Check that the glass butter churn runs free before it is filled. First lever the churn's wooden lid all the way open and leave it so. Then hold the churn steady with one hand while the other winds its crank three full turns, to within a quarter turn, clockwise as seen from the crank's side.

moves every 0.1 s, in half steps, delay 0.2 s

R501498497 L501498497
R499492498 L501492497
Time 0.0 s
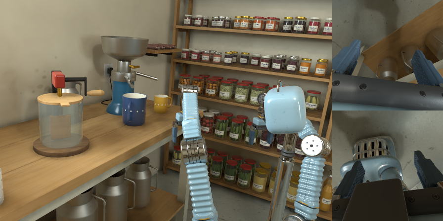C516 R629639609500600500596500527094e667615547 L531632581500600500404500473094e536615513

R499480498e499482503 L499480498e501482502
R500462500e498464501 L500462500e501464502
R502446499e498452501 L500446500e502452504
R501438497e495452504 L501438497e508452507
R499442498e497454503 L501442497e504452505
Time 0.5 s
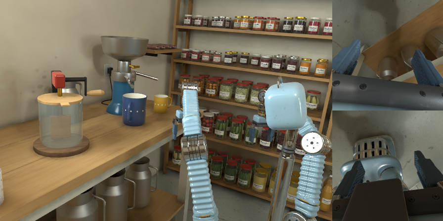C516 R629634609500600500596500527094e667612548 L531627581500600500404500473094e536611513

R501446497e499452503 L502446499e501452502
R501448497e498452501 L499448498e500452500
R502454499e502452499 L499454498e496452500
R499466498e505456496 L501466497e492456493
hold
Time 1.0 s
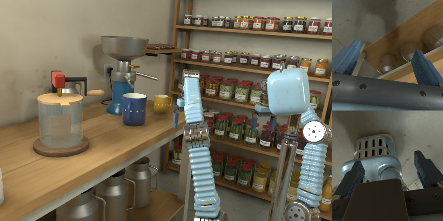C516 R629621609500600500596500527094e666600548 L531614581500600500404500473094e537599514

hold
hold
R502496499
hold
hold
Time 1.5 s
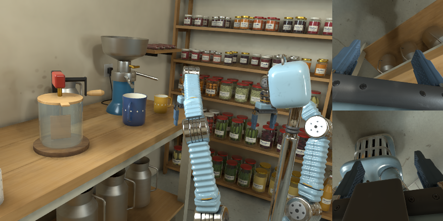C516 R629618609500600500596500527094e667594547 L531611581500600500404500473094e536594513

L493498499501500502500
L472502502504498505500
L434508504508496512500
L387514503514494522500
L339518494516494535500
L296518476516496545500
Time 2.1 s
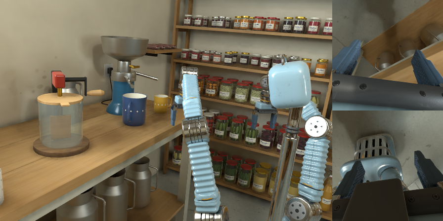C516 R629618609500600500596500527094e667594547 L526612582497600502404497472094e534594512

L259510449511500559500
L237498415502504572500
L236480378489510582500
L245460346473516589500e495504401
L279438323455522591500e515502399
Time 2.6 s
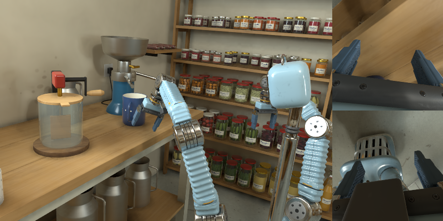C516 R629618609500600500596500527094e667594547 L476616574458590511412463469094e526594498

L310418305435528593500e538500399
L358408303419532587500e554500401
L418416335410532572500e564500418
L452424355405528561500e574500436
L487440389402526551500e578498454
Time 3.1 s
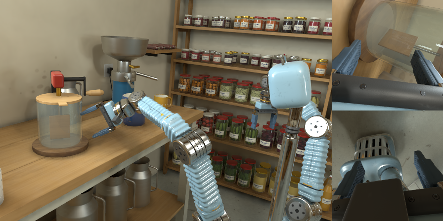C516 R629618609500600500596500527094e667594547 L426603533409542500458410512093e531595475

L511462418407522538500e577498467
L526480442416520527500e571500477
L529492458429516519500e561500485
L527500472444512512500e547500492
L519502483464508508500e531500497
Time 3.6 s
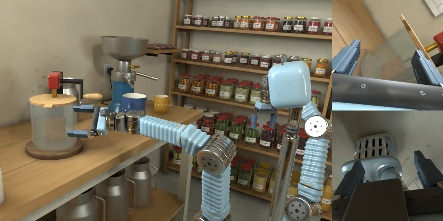C516 R629618609500600500596500527094e667594548 L422591507400504504501440580094e549595463

L509502491482504504500
hold
L501496497
hold
hold
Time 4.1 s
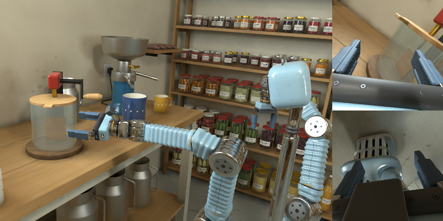C516 R629618609500600500596500527094e667594548 L426592504401500510510466593094e556595462

hold
hold
L503494497
hold
L503494497
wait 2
R471498489506492508476 L483494488501496493500
R441500481510484517500 L462492475502492486500
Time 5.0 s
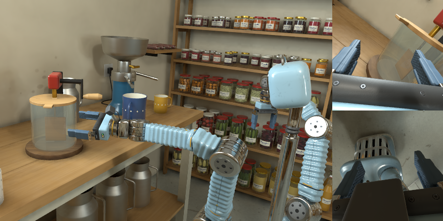C516 R629618609500600500596500527094e667594548 L426592503401500510510466593094e556595462

R415500473513480523500 L444492468502488481500
R411500473513478525500 L437494467503486483500
R407500470516478526500 L434496475502488486500
R409500469516476526500 L435498483
R409498469514476526500 L440498490500496496500
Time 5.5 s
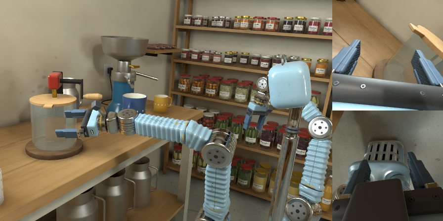C516 R612619604485599507591511541070e668593544 L414591497401511502498463593094e550592471

R410498471514476526500 L451494494
R409498469514478526500 L470478496
R411498468514478526500 L490456498501500502500
R411498468514476526500 L500430504
R409498469515476528500 L500414515
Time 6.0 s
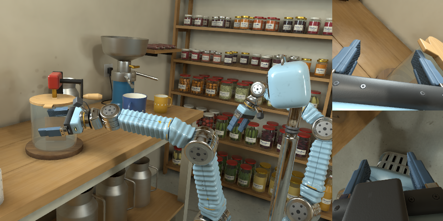C516 R589620597462592514577522560070e670593540 L402589496401515500494463593094e537593475

R408498467515476528500 L497410532
R411496468514476526500 L495414546
R411496468516476526500 L493426558
R410496466516478526500 L492442561
R410498466515478528500 L494458553
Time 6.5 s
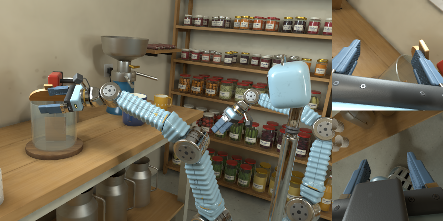C516 R567620589441579515558529576070e668592539 L401570503401515500494463593094e529595479

R410498466515476528500 L496472544
R413496467514476526500 L497482532
R410496466516476526500 L496486526
R410496466514476526500 L499492516
R412496465514476526500 L503494503498500501500
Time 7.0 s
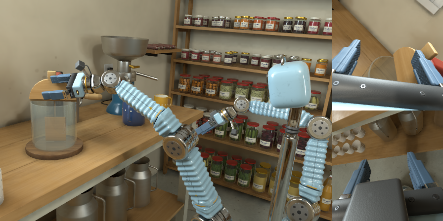C516 R544620581423563510535529589070e663592542 L399563514401515500494463593094e521597490

R413496467514478526500 L525496488486496504500
R413496467515478528500 L549496473474490505500
R414494466515476528500 L570496470464488508500
R414494465517476527500 L575496481461488507500
R412496465516476526500 L578498498461486507500
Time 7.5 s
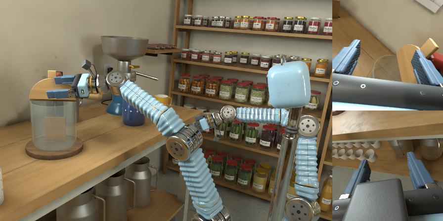C516 R522620572410544500511522597070e653594550 L405562512401512494491474596094e524596487

R412494465514476526500 L579500510465486505500
R413494467514476526500 L587502526476492504500
R413494467515478528500 L597506544
R414494466514478526500 L599510558
R413496467513480523500 L595512569
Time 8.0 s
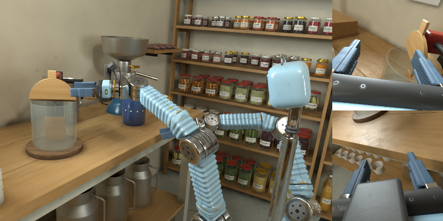C516 R500619564404525486488509599070e638603565 L424563515402504483483500599094e535594476

R409498469507488516500 L584514578
R405500469 L575516587
R412500472 L556518593
R421498476 L536520594
R433498482 L512518585
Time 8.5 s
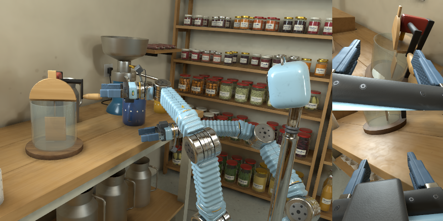C516 R478619556404514476476500597070e617617572 L445567533401503483483500599094e537593476

R443498486 L495516571
R467498491 L490508542
hold
hold
hold
